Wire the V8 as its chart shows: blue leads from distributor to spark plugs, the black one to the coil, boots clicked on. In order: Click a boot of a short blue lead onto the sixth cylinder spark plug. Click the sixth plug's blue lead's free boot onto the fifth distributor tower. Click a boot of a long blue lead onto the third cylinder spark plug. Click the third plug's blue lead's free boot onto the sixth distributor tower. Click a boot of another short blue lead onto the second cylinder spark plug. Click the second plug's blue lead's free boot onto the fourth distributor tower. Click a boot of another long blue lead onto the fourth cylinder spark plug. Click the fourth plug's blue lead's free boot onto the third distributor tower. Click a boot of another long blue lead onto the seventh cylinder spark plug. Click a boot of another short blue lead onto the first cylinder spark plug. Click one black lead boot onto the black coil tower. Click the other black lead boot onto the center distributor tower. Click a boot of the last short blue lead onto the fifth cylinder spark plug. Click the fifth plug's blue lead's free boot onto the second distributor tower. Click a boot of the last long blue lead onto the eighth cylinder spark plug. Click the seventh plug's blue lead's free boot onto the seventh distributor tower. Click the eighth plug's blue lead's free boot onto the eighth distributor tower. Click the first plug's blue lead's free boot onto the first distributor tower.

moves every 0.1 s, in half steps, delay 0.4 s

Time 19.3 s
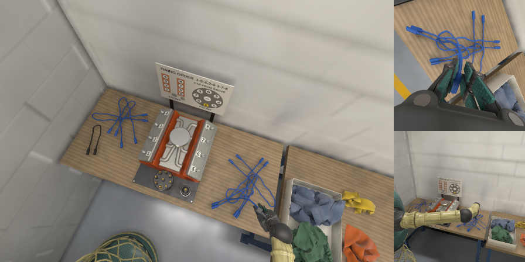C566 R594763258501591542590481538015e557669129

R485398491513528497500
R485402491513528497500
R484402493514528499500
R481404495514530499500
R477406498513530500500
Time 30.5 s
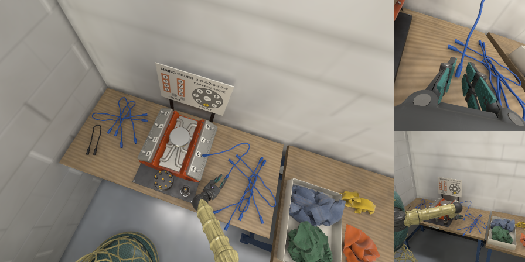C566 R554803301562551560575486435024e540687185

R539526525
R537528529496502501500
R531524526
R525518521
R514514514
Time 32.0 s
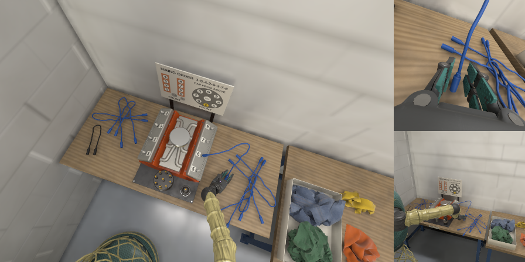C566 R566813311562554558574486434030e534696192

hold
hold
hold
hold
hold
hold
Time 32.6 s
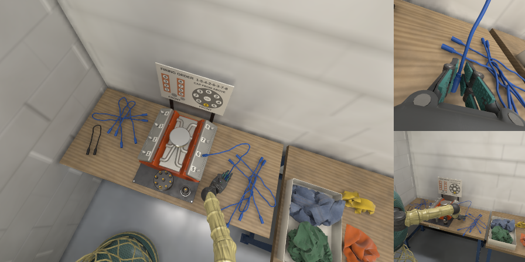C566 R566812311562554558574486434016e534696192

R486480489
R474458477
R465442469503498500500
R455436467504494499500
R441430468509488495500
R426426469513484494500
R411424469515480493500e524456460
R399426474519476492500e519468464
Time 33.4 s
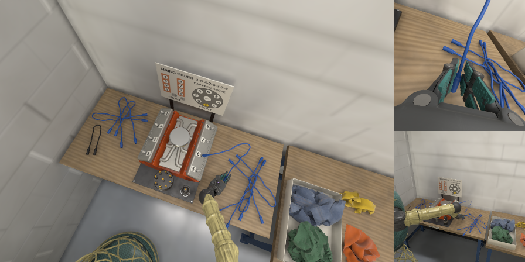C566 R561805306561553558574486435015e538689188

R390430478521472491500e520482461
R388434480524470491500e516490466
R387436481522468492500
R384438483523468494500
R382436485522468495500
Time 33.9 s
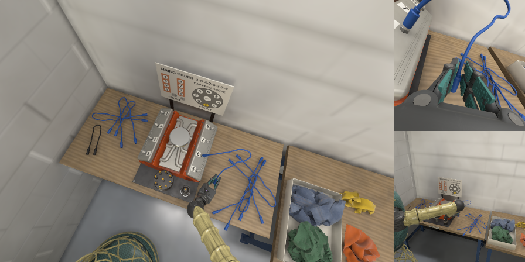C566 R537784298552541575584490447015e546676175

R381440486520468496500
R379444490522466498500e502504496
R378450496521466501500e498504507
R381460506518466503500
R389472518515466506500
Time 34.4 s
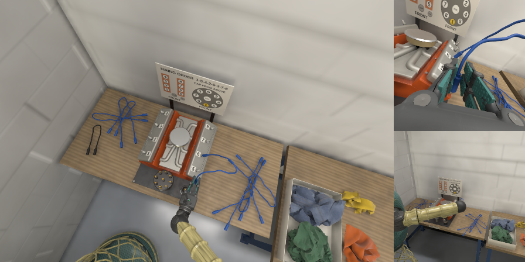C566 R510768293532524592595492469015e548674170

R412494535512470508500
R441512548508476507500
R467524552505486503500
R487526547
R495518529
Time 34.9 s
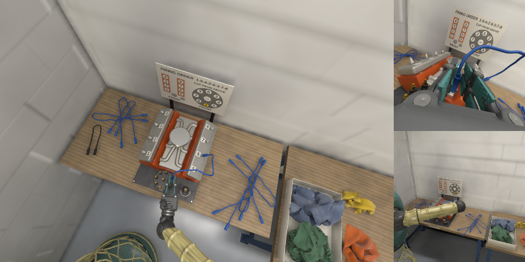C566 R476756295501507600600498499015e546678175

hold
hold
hold
hold
R498504501
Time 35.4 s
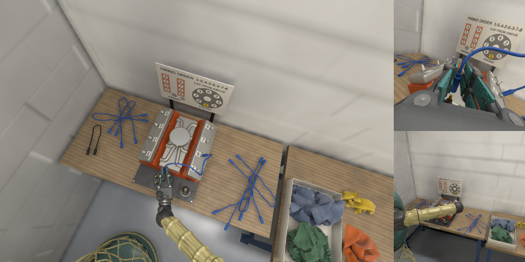C566 R470761306493503600600501507015e542685181

R498508501
R498512501500500497500
R500512500e495502509
R500512500502500499500
R500510500
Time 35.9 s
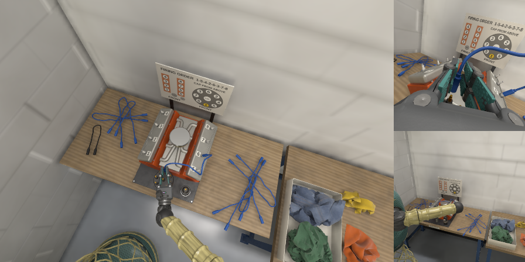C566 R470762306493504600600500507015e542685182

R500510500
R498512501
R498512501
R500510500
R499510498
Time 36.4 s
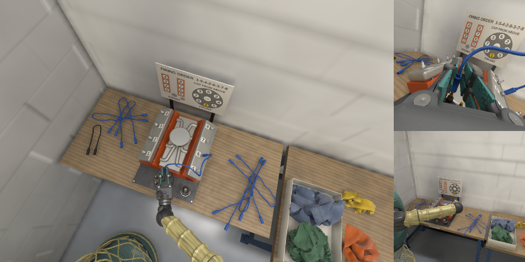C566 R470765306493503600600499507015e541687183

R500510500
R500512500
R500512500
R499514498499500498500
R499516498
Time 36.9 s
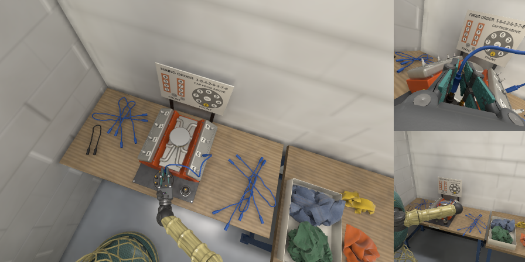C566 R470768306493503600600499507015e541690183

R500516500
R500520500
R500522500
hold
R500514500
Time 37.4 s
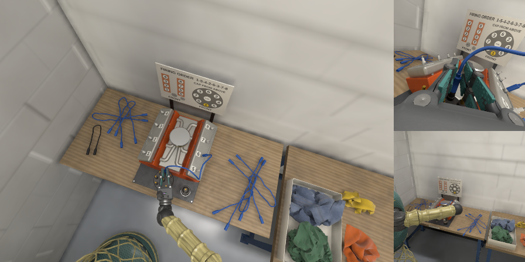C566 R470770306493502600600499507015e540691183

hold
hold
R500504500
R500498500
R500496500
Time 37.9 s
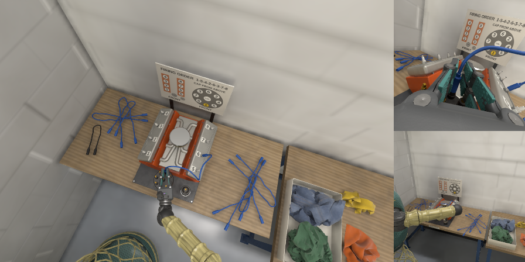C566 R470771306493501600600499507015e540693183

R499496498
hold
hold
R500500500
hold
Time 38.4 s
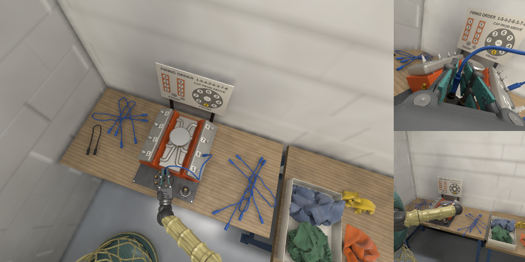C566 R470771306493503600600499507015e540692183

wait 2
R500500500500500500510
R500500500500500500508
R499500498
hold
R500498490
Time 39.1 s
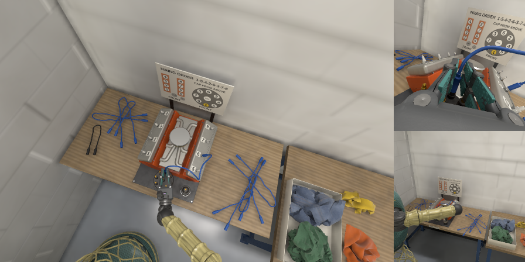C566 R470771306493503600600499507016e540692183

R502492468
R504486445
R506486431
R505482437
R503468462500496497500
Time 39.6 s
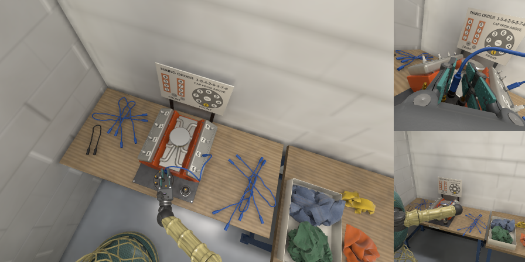C566 R470770303493503600600499507024e542691181

R500456487
R497454503500500500500
R499462506
R501480504501502502500
hold
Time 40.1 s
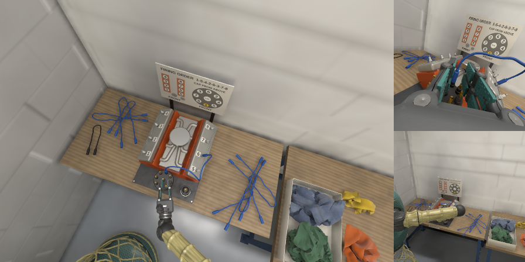C566 R471763290491503600600498509024e547685172

hold
hold
hold
B500500504
B499500513
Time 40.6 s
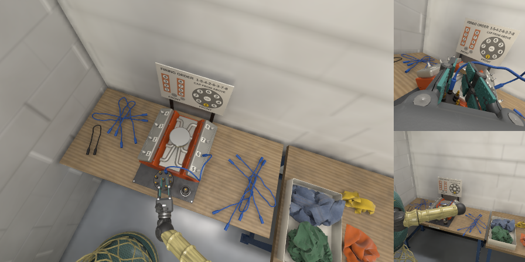C566 R471758291492503600600499508024e547682171

B497500524
R497500503 B496500534
R494500502 B495500544
B493500552
R498500501 B492500560
R497498500 B492500568
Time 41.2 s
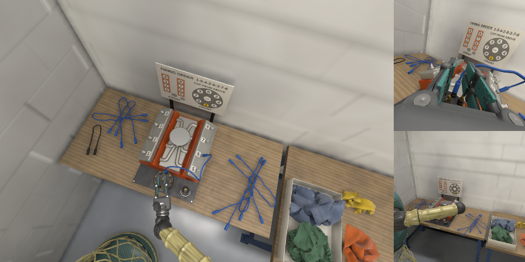C566 R466758294489503599599499511024e546682177

B492499574
B491499577
B490499579
R499498498 B490499580
B490499580
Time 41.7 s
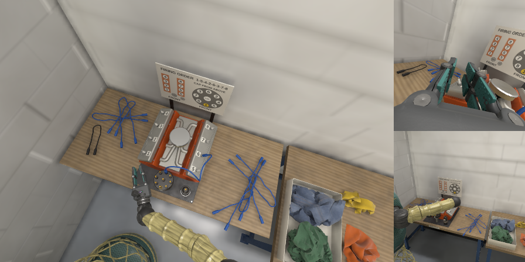C566 R431758306469503595595499531024e534682208

B491499578
B491499575
B491499570
B492500565
B493500557
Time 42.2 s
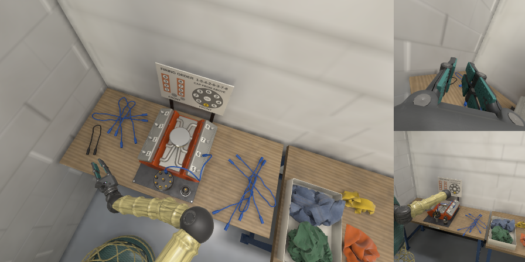C566 R379758312442503582582499558024e506682248

B494500548
R503500500 B495500540
B496500530
B498500518
R503500500 B499500508
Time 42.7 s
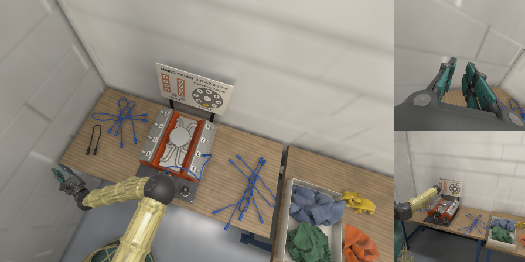C566 R331758303423503563563499577024e469682277

R504500502
hold
hold
hold
hold
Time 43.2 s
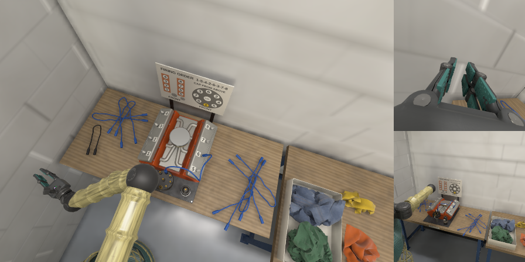C566 R318758298418503557557499582024e460682281

R504482505499506498500
R510464510499514496500
R515460516499520493500
R520466522498526491500
R529468533497534490500
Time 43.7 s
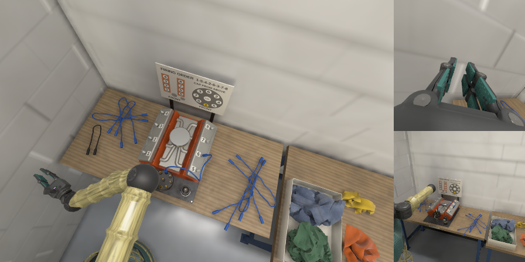C566 R319758298418503557557499582024e460682281

R537472539496540485500
R543474547493542482500
R550478555491542479500
R557486562486540476500e485440497
R561496566481538474500e491440495
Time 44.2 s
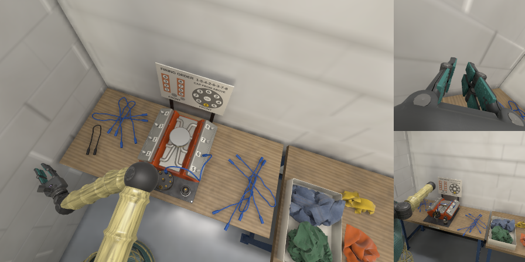C566 R325748304434510575575495566024e459671281

R564504569477532472500
R568514574472526471500
R569520576467522472500
R570526577464518475500
R569532576462512479500
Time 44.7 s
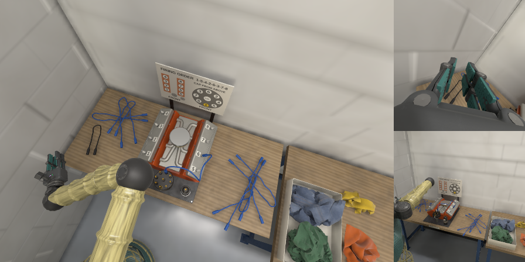C566 R339744318465528589590485540024e457660281

R569536573462508482500
R569540570462506485500
R567542567462506487500
R564542567462504492500
R560544562465504495500
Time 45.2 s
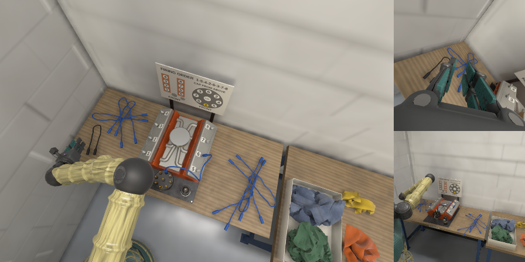C566 R360752341493562578591473531024e461646277

R559546557466504499500
R556546553468504502500
R556548550470504504500e518556509
R553552547471504505500e520572509
R553558547469504507500
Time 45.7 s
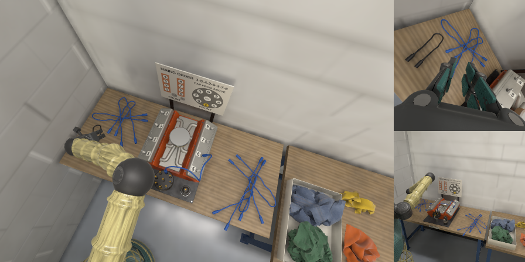C566 R376763357501584555590476535024e461645276

R553564547468504505500
R548568543470506504500
R540572534471508503500
R529570523475508497500
R516564513479506494500
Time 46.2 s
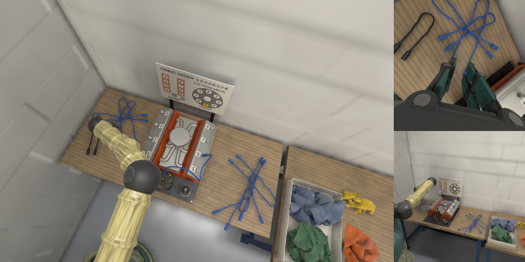C566 R391777370499596528592491537024e464661279

R507558505488504494500
R501550502
R500530500
R500508500
hold
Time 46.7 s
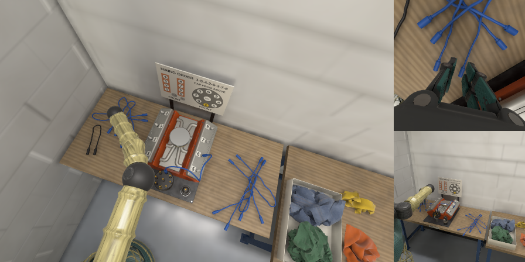C566 R401796379498600502595501532024e454685283

hold
R509518498500500500506
R520538496
R525552495500502500500
R523554497
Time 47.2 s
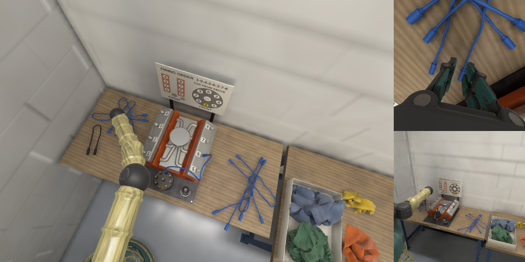C566 R401803379500600500595500531024e450690283

R515552496
R506540498
R500526500
R498514501
R499508498
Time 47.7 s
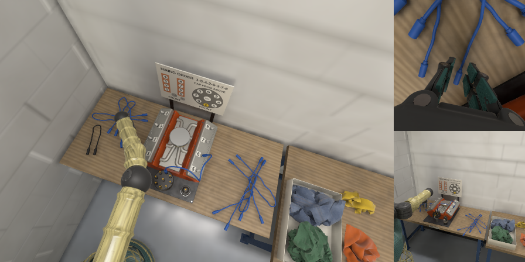C566 R406813378499600500595501530030e450697282

R500506497
R500504500
hold
hold
hold
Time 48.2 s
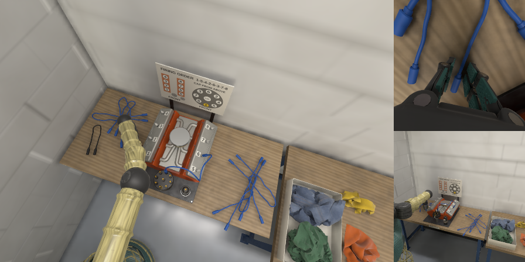C566 R406820378499600500595501530030e448702282

R500498500500500500470
hold
hold
hold
hold
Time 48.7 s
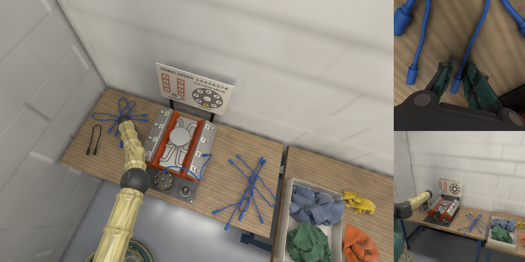C566 R407821378499600500595501530029e448703282

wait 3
R499468498
R499436498
R500414497503498500500
R498406494507494502500
R495390491511488507500
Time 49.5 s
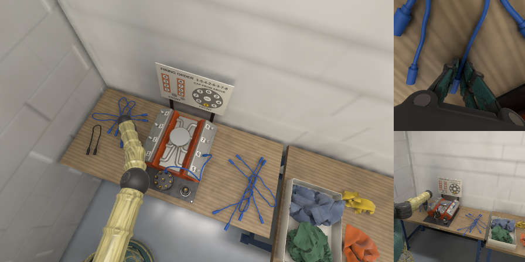C566 R406820378499600500595501530015e449701282

R494380487513486510500
R494370479515484509500
R491364476515484509500
R490360475515482509500
R491362473515482509500
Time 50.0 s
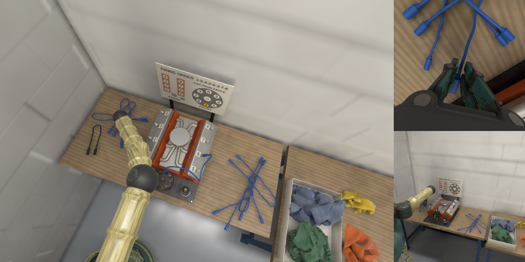C566 R406798377498600506594500535015e461684281

R490364472515482509500
R490364472515482509500
R493362472515482509500
R493362472515482509500
R492364471515484509500
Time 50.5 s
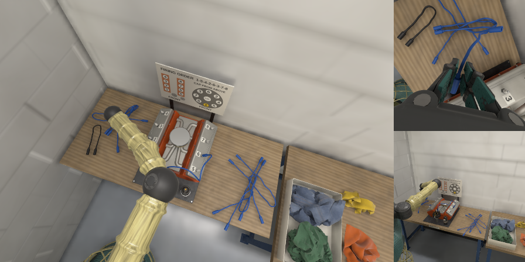C566 R404762371488597520587501549015e480660272

R493364472515484509500
R496364473515482509500
R497362471516482510500
R499362473514482511500
R500362472514482511500
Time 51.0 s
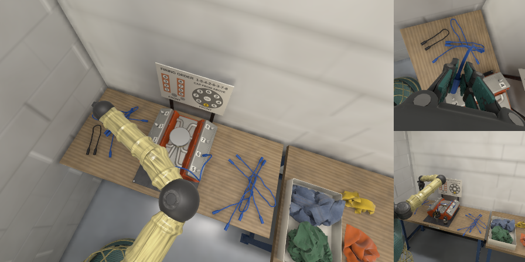C566 R402726363477592531578499562015e496644260

R503364475516484510500
R508364475516484510500
R516364479516484513500
R526366484517484515500
R543376493519486518500
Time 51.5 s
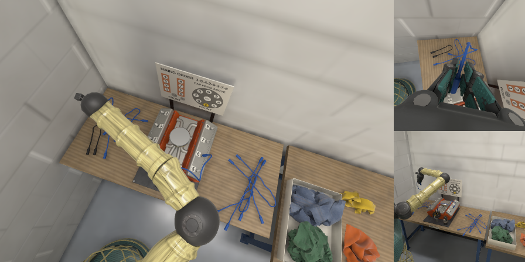C566 R402685355462583540567495574015e509634245

R562394507519488521500
R579460528518492522500
R586532549515496521500
R573586559512498518500
R554612557509500514500
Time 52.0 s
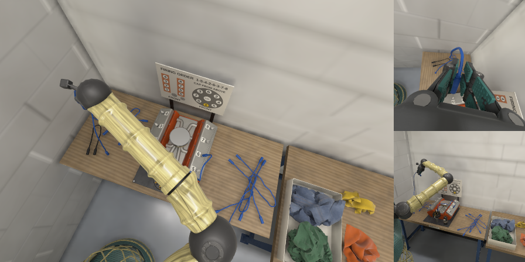C566 R408653351448572546557490581015e517633236

R533624548506502508500
R524626542507502505500
R517628540505502503500
R514632540505502503500
R510634538
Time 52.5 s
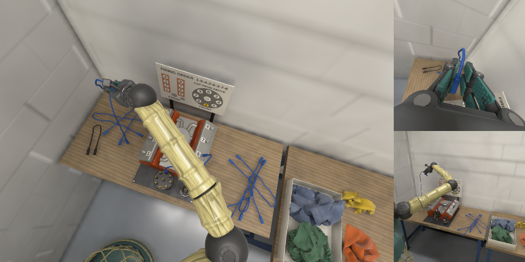C566 R429665364435556551556489582015e527652232

R507634538504500502500
R503632536506500501500
R502632532506502501500
R504632530506502501500
R507632531
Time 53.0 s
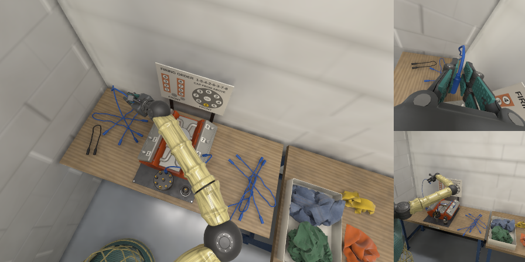C566 R434696374434552554557488581015e527665235

R505626529503500500500
R505620525503500500500
R505606516503502500500
R509592511503502500500
R511574507
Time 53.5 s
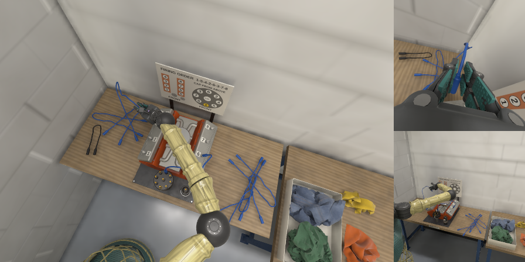C566 R436736384433549556557485581015e521688243

R510560502
R506534501
hold
R499496498502500499500
hold
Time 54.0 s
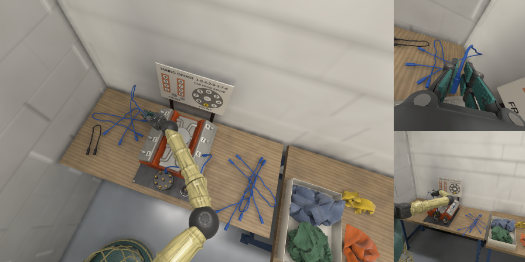C566 R438760388433548557557483580015e517702245

hold
hold
hold
hold
hold
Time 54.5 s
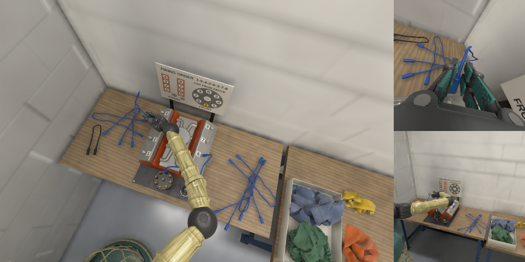C566 R439764388434548558557483580015e516705245

hold
hold
hold
R500502497
R503506497501500502500
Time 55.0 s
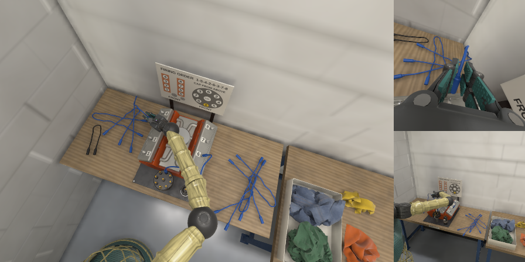C566 R439764388433548558557483580015e516705245

R506506498
R506508498501498502500
R505508496501498502500
R503508497
R503506497
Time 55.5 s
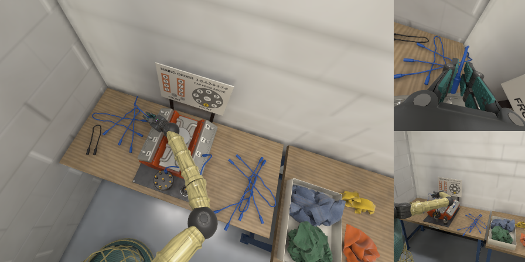C566 R440765388433547558557483580015e516706244

R503508497
R505508496
R505508496
R506508498
R503510497
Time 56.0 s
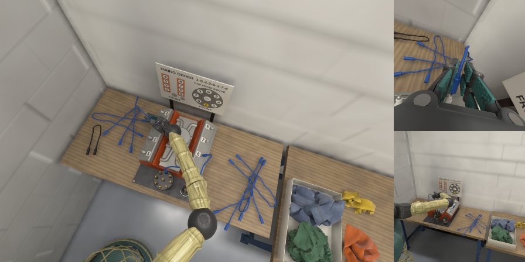C566 R441767387432546557556483581015e516708244

R503510497
R503508497
R506510498
R507514497
R509516498
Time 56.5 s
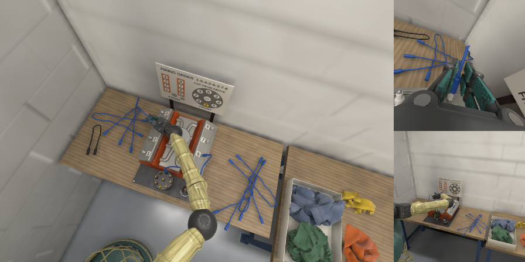C566 R443771387432546557557483581015e516710243

R510514497
R510516497
hold
R509516498499502498500
hold
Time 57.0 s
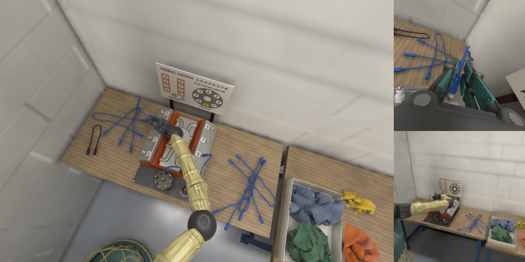C566 R444772386432546557556483581015e516711243

hold
hold
R502500499
R496494501
R496492501
